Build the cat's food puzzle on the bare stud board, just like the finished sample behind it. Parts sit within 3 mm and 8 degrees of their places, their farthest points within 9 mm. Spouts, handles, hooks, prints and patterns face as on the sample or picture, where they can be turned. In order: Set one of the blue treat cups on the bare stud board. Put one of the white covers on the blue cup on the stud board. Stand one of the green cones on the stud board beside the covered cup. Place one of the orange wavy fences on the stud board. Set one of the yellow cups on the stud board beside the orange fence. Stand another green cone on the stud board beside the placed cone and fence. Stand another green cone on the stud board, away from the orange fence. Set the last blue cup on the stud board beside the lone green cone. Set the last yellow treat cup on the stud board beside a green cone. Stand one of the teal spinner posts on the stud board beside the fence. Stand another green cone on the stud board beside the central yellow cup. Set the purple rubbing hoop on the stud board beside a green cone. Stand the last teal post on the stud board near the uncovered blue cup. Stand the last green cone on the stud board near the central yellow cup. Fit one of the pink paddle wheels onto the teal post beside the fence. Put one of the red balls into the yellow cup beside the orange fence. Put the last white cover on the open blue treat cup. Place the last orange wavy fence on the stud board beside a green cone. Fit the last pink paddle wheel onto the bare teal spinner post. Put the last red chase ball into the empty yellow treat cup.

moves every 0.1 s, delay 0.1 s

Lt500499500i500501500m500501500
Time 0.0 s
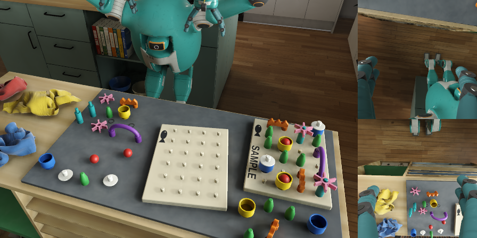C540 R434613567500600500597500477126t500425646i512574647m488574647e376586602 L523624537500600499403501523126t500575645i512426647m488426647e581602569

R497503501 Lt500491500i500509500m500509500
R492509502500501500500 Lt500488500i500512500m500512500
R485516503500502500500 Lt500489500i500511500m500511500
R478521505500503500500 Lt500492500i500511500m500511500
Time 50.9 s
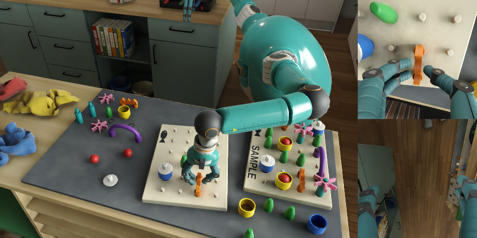C540 R513649643500600499473500404126t500425646i512574647m488574647e567620685 L511680398492600504599508487027t500523646i512479647m488479646e588624415

L516473491500499499500t500514500m500486500
L526475485499499498500
L534481481499498498500e521503500
L538487478499498498500
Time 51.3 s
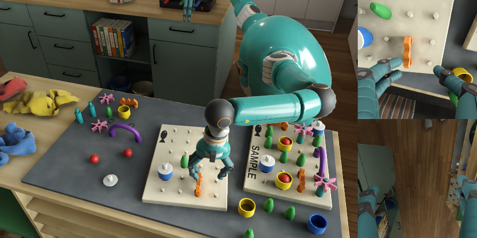C540 R513649643500600499473500404126t500425646i512574647m488574647e567620685 L519670393494600503599507488054t500536646i512466647m488465647e592623415

L539491477499498498500
L539494477499498498500
L537501479499498498500
L532508482499498498500
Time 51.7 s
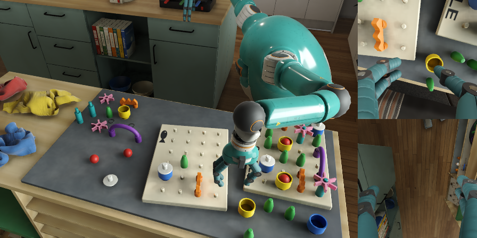C540 R513649643500600499473500404126t500425646i512574647m488574647e567620685 L536666383496600501599504491055t500537646i512465647m488465646e603624416

L523515487
L513518492499499499500
L506516497
L502511499
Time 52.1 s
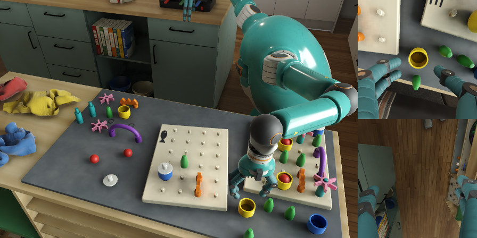C540 R513649643500600499473500404126t500425646i512574647m488574647e567620685 L545673378498600500600502493055t500537646i512465647m488465646e609625417

hold
hold
hold
L499506500e500504499
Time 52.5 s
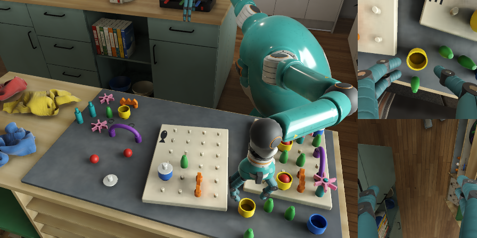C540 R513649643500600499473500404126t500425646i512574647m488574647e567620685 L545675378498600500600502493055t500537646i512465647m488465646e610625417

L499512500
L499518499
L500521499
L500520500
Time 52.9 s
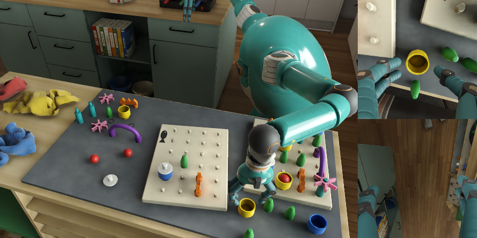C540 R513649643500600499473500404126t500425646i512574647m488574647e567620685 L545681377498600500600502493055t500537646i512465647m488465646e610626417

L500516500t500496500i500505500m500504500
L500511500t500488500i500512500m500512500
L500507500t500488500i500512500m500512500
Lt500496499i500504499m500503499
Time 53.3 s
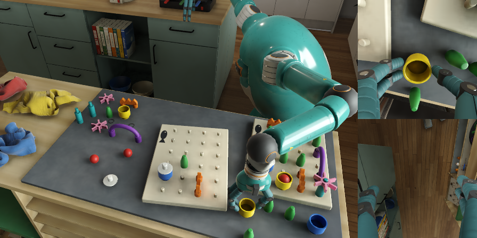C540 R513649643500600499473500404126t500425646i512574647m488574647e567620685 L545687378497600500600503493040t500530646i512472647m488472647e610626417

Lt500487496i500509497m500508498
Lt500476491i500518494m500517495
Lt500470488i500523492m500522493
hold
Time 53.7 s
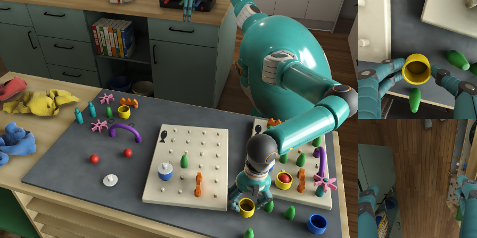C540 R513649643500600499473500404126t500425646i512574647m488574647e567620685 L545687378497600500600503493038t500528645i512473646m488473646e610626417

Lt500471488i500524492m500523492
hold
L499494500
L498487500
L493479502500498500500
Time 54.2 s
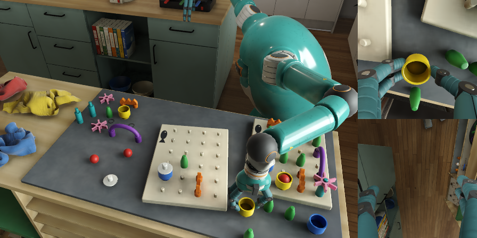C540 R513649643500600500473500404126t500425646i512574647m488574647e567620685 L544685378498600500600502493037t500527645i512473646m488473646e610626417

L487474504500496500500
L477473507500493500500
L468475510500490500500
L460481513500488500500
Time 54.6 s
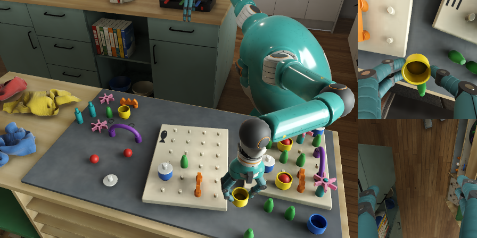C540 R513649643500600500473500404126t500425646i512574647m488574647e567620685 L535673380497600500600503503037t500527645i512473646m488473646e602624416

L457486514500487500500
L455490514500486500500
L455493514500486500500
L454496515500486500500
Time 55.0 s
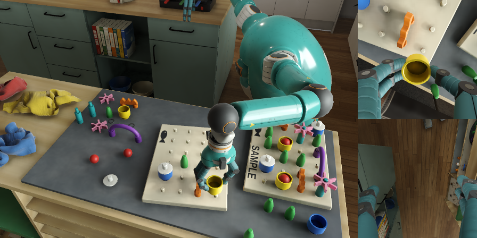C540 R513649643500600500473500404126t500425646i512574647m488574647e567620685 L519669386498600500598502521037t500527645i512473646m488473646e590624415

L455499514499486500500
L459507513499488500500
L467514511500490500500e471501506
L479517506500493501500
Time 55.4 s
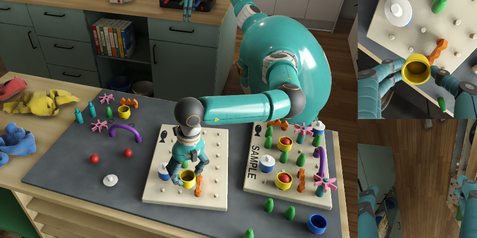C540 R513649643500600500473500404126t500425646i512574647m488574647e567620685 L499671392499600499591501541037t500527645i512473646m488473646e570625417

L489517503
L496514501500499500500
L499508500
L500503500
